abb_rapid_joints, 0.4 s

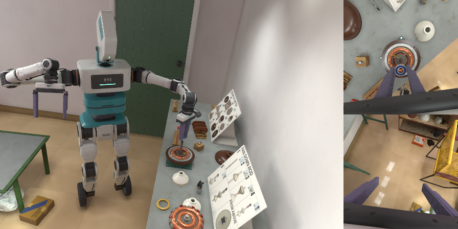R joints 113 71 -78 120 -88 106 -113, 425 -348 320, 39 -12 -91, -34 -94 -3, 128. L joints 91 40 -77 57 83 -101 43, 588 356 178, 0 0 -100, 44 -90 0, 34. Torso joints 397. Base. Camera 1685 -311 1024, -78 40 -48, 40 91 11
T_ROB_R: MoveAbsJ [113.3,71.3,-77.7,120.3,-88.2,105.6,-112.9], vmax, fine, tool0;
T_ROB_R: g_MoveTo 128.0;
T_ROB_L: MoveAbsJ [90.8,39.7,-77.2,57.4,83.4,-101.5,43.1], vmax, fine, tool0;
T_ROB_L: g_MoveTo 33.7;
Set_torso [396.9];
Set_base [0.0,0.0,0.0];

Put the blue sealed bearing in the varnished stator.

T_ROB_L: MoveAbsJ [88.6,40.2,-77.1,58.3,82.9,-99.5,43.4], vmax, fine, tool0;
T_ROB_L: g_MoveTo 20.4;
